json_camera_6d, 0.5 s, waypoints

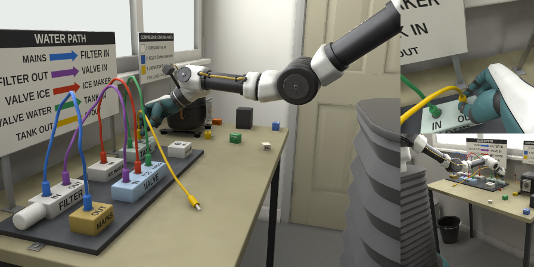R -176 -7 1079, -48 85 -22, -66 -19 72, 1, tips 16 36 124, 16 58 125, 7 45 63, -10 43 56, -22 42 51. Base. Camera 353, 0 -97 -26
{"arm": {"position": [-0.176, -0.007, 1.079], "rotation": [-0.575, -0.491, -0.654, -0.663, -0.188, 0.724], "gripper": 0.001, "thumb": [0.016, 0.036, 0.124], "index": [0.016, 0.058, 0.125], "middle": [0.007, 0.045, 0.063], "ring": [-0.010, 0.043, 0.056], "little": [-0.022, 0.042, 0.051]}, "base": [0.000, 0.000, 0.000]}

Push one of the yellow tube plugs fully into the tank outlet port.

{"arm": {"position": [-0.176, -0.001, 1.079], "rotation": [-0.575, -0.491, -0.654, -0.663, -0.188, 0.724], "gripper": 0.000, "thumb": [0.020, 0.060, 0.113], "index": [0.020, 0.035, 0.114], "middle": [0.006, 0.045, 0.063], "ring": [-0.010, 0.044, 0.056], "little": [-0.022, 0.042, 0.051]}, "base": [0.000, 0.000, 0.000]}
